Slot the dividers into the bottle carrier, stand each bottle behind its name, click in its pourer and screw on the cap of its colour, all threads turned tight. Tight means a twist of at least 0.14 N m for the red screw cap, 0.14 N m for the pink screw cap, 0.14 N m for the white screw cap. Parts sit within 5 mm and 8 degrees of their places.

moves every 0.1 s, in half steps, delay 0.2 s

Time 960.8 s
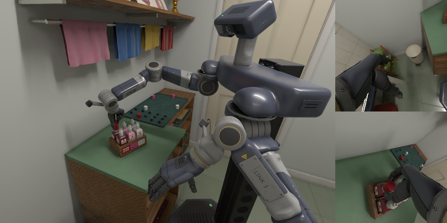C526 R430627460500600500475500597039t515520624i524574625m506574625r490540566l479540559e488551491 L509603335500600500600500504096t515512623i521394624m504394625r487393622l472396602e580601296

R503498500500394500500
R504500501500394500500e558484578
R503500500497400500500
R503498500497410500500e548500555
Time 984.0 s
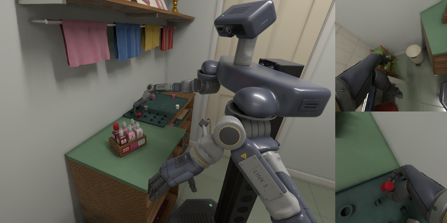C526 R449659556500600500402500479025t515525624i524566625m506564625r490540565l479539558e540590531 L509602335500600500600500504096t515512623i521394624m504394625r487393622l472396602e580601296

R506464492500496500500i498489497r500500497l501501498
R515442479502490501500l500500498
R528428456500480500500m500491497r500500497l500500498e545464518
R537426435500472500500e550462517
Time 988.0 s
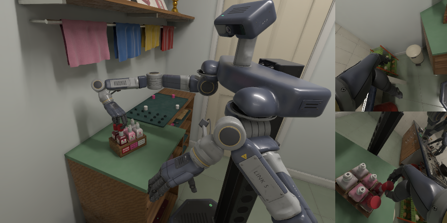C526 R441623450500600500584500446024t515525624i524565625m506564625r490543556l478542551e486569488 L508603335500600500600500504096t515512623i521394624m504394625r487393622l472396602e580601296

R502510501
R502510501
R503508503
hold
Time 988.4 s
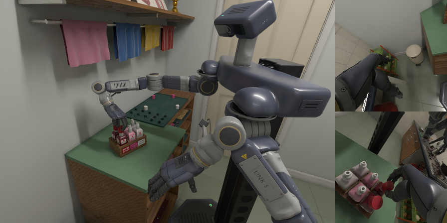C526 R441626450500600500584500446024t515525624i524565625m506564625r490543556l478542551e486570488 L509603335500600500600500504096t515512623i521394624m504394625r487393622l472396602e580601296

R503500503t502520495i498488496
Rt502522493i498487495m500491496
Rt502525492i498486495m499489495
R502500501500524503500t502523493i498487496m499491496
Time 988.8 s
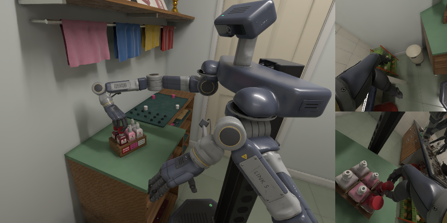C526 R441626450500600500584500446024t515525624i523565625m506564625r490543556l478542551e486570488 L509603335500600500600500504096t515512623i521394624m504394625r487393622l472396602e580601296

R502502501500566503500t502519495i499490497m500493497e527510568
R502502504500594500500t503520495i498489497m500492497
R503500505498604499500t503522493i498488496m500491496e560518597
R503500503499606502500t504525493i498486496m499489496
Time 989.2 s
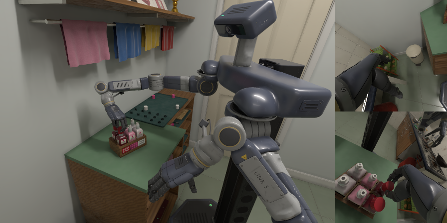C526 R440626450499600501563501422024t514525624i524565625m506564625r490543556l478542551e492572500 L509603335500600500600500504096t515512623i521394624m504394625r487393622l472396602e580601296

R503502503499606502500t504526492e571506583
R502500501499602502500
R503500500499596502500i498486495e555478552
R503502500497588500500e538448539
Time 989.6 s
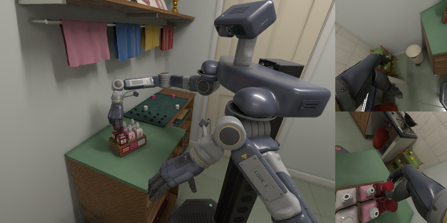C526 R440626450500600501489501401023t514526624i524565625m506564625r490543556l478542551e506573518 L509603335500600500600500504096t515512623i521394624m504394625r487393622l472396602e580601296

R504502501497576500500 Le497498497
R504500501500568500500
R504502498500564500500e497438495
R506502499500564500500e490472490
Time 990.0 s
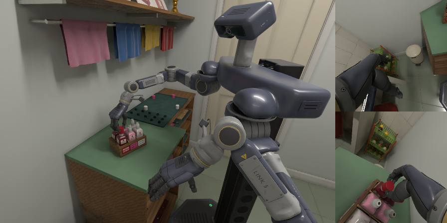C526 R440626450500600500429500430023t514526624i524564625m506564625r490543556l478542551e512560524 L508602335500600500600500504096t515512623i521394624m504394625r487393622l472396602e580601296

R504502501501564498500e486496489
R502502501501566498500t506526491i497486495m500488495
R502502501502574501500
R503502500502586501500e453504459
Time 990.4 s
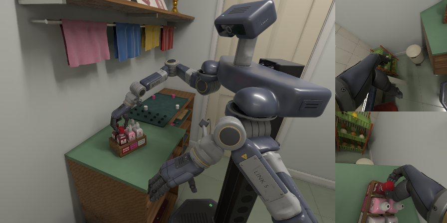C526 R441627450501600500406501465023t514526624i524564625m506564625r490543556l478542551e509556521 L509603335500600500600500504096t515512623i521394624m504394625r487393622l472396602e580601296

R503502500500596500500
R502502501501602498500t503525492i498484495m500489496e434510429
R502500501501604498500
R503500500503606500500e439522413
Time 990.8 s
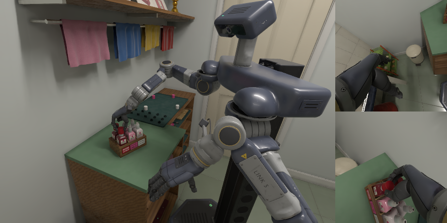C526 R441627450500600499405500530023t516526624i524565625m506563625r490543556l478542551e498558510 L509603335500600500600500504096t515512623i521394624m504394625r487393622l472396602e580601296

R504502498501606498500
R504502498501604498500e456510411
R504502501503604497500e465476413
R504502501501606498500e472460413
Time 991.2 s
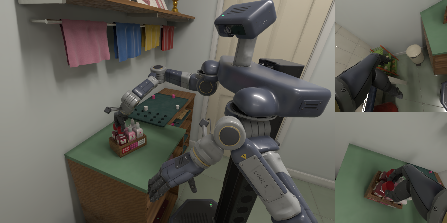C526 R440627450499600499455501589023t515526624i524565625m506564625r490543556l478542551e487562492 L508603335500600500600500504096t515512623i521394624m504394625r487393622l472396602e580601296

R503500500500586500500e481464428
R501500498498544499500
hold
hold
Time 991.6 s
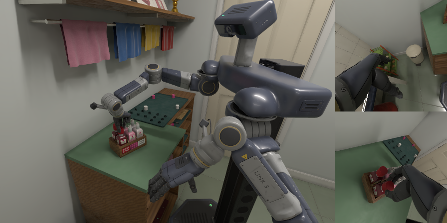C526 R441627450499600500520500598023t515526624i524565625m506564625r490543556l478542551e483555479 L509603335500600500600500504096t515512623i521394624m504394625r487393622l472396602e580601296

hold
Rt502514497i498491498m500494498
Rt500501500i500499500m500499500
R502500501500500500500t500499500i500501500m500501500
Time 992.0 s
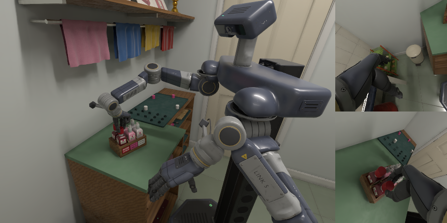C526 R441627450500600500522500598025t515524625i524565626m506564625r490543556l478542551e483555479 L509603335500600500600500504096t515512623i521394624m504394625r487393622l472396602e580601296

Rt500498500i500503500m500503500
Rt500497500i500504500m500504500
Rt500494500i500507500m500508500r500499502l500499501
Rt500496500m500509500r500498503l500499504
Rm500505500r500497505l500499503
Rt501500500r500499506l501499505
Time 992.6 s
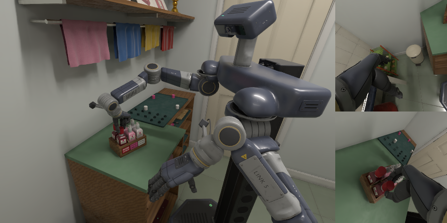C526 R441627450500600500522500598038t514519625i524573626m506573625r490542558l478541552e483555479 L508603335500600500600500504096t515512623i521394624m504394625r487393622l472396602e580601296

Ri499500500r500500504
R502500501500480500500r500501503l500500503
R502500501500438500500t500501500r500500502l500500502e510474526
R502498504500406500500r500500502l501499502
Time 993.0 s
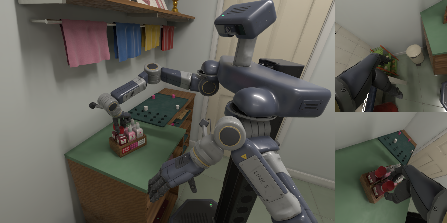C526 R441627450500600500516500599040t515519625i524574626m506574625r490541563l478540557e483555480 L508603335500600500600500504096t515512623i521394624m504394625r487393622l472396602e580601296

R503498503500394500500l501500501e526460560
R503498503500392500500r500499501l501500501
R503500503500392500500e542466572
R503500500498394499500
